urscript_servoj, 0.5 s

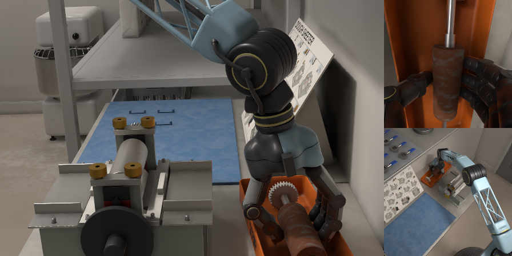R joints 20 68 0 56 8 46 -34, 953 -291 42, 21 4 -98, 96 16 22, 47, tips 0 -37 176, 30 33 178, 0 33 178, -30 33 178. Torso joints 541. Camera 892 -1083 503, -12 93 -35, 99 12 -4
servoj([0.3480, 1.1786, 0.0034, 0.9772, 0.1452, 0.7995, -0.5986])
rq_move(177)
set_thumb([0.000, -0.037, 0.176])
set_index([0.030, 0.033, 0.178])
set_middle([0.000, 0.033, 0.178])
set_ring([-0.030, 0.033, 0.178])
set_torso([0.541])

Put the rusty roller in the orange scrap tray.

servoj([0.3480, 1.1764, 0.0030, 0.9796, 0.1449, 0.8005, -0.5983])
rq_move(163)
set_thumb([0.000, -0.041, 0.175])
set_index([0.030, 0.037, 0.178])
set_middle([0.000, 0.037, 0.178])
set_ring([-0.030, 0.037, 0.178])
